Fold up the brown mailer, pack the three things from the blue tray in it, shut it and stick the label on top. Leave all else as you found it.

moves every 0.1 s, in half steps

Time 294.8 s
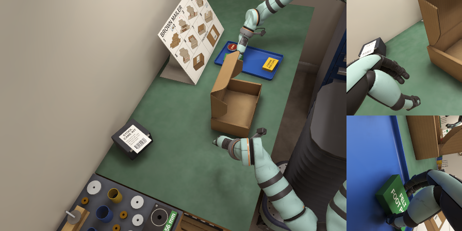C554 R542743504457589514471501404047t513510605i518570605m504570605e617655505 L520718368517594530587500450036t512485605i518437605m503437605e573703286

R511446484
R525448461499502502500
R540458439
R548462424500504500500
R549462416
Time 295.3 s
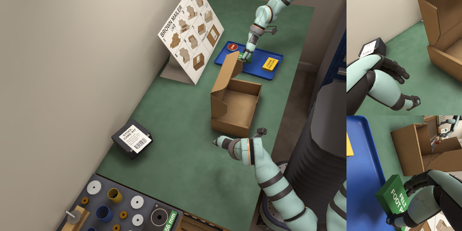C554 R551731489457589516468501405047t513510605i518570605m504570605e626641509 L520718368517594530587500450036t512485605i518437605m503437605e573703286

R546464411498504499500
R545466409498504499500
R539466405498504499500
R534466404498504499500
R523468403
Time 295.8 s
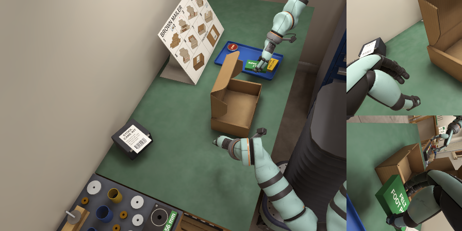C554 R562722464457589517464500407047t513510605i518569605m504570605e629630509 L520718368517594530587500450036t512485605i518437605m503437605e573703286

R511468401501502498500
R497466399501502498500
R484466402
R467476412
R446490426
